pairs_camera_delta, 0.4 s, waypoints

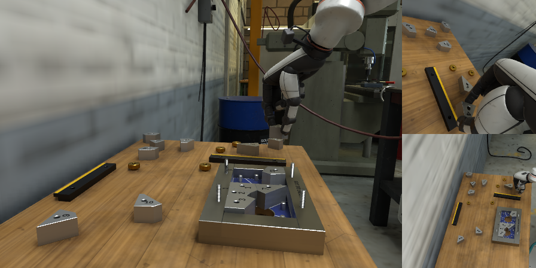R 195 -23 776, -1 97 24, -41 -22 88, 13, tips 21 43 177, 22 92 178, 9 64 89, -14 61 79, -31 60 72. Base. Camera 243, 1 -98 -20

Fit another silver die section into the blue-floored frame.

position x=-24 y=+15 z=-78 rotation rx=-0.7 ry=-30.3 rz=-5.9 grip=-13 thumb thumb_x=+1 thumb_y=+15 thumb_z=-4 index index_x=+2 index_y=-16 index_z=-4 middle middle_x=+0 middle_y=+0 middle_z=+0 ring ring_x=+0 ring_y=+0 ring_z=+0 little little_x=+1 little_y=-1 little_z=+1 | base forward=+0 left=+0 turn_left=+0.0
